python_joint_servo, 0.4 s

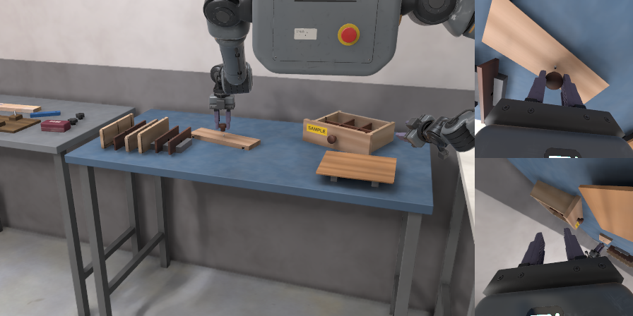R joints -8 72 -69 120 51 -3 -3, 356 -281 152, 90 33 -29, -44 59 -68, 40. L joints 38 2 10 50 64 -85 111, 576 373 66, 0 0 -100, 6 -100 0, 32. Torso joints 615. Base. Camera -1215 -4 654, 91 16 -37, 17 -98 -1
right.servo_j([-0.140, 1.263, -1.200, 2.091, 0.887, -0.057, -0.049])
right.gripper.move(0.040)
left.servo_j([0.666, 0.030, 0.166, 0.865, 1.108, -1.485, 1.943])
left.gripper.move(0.032)
torso.move(0.615)
base.move(0.000, 0.000, 0.000)

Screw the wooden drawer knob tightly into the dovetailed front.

right.servo_j([-0.140, 1.265, -1.200, 2.092, 0.887, -0.056, -0.048])
left.servo_j([0.717, 0.003, 0.256, 0.779, 1.053, -1.382, 2.053])
left.gripper.move(0.030)
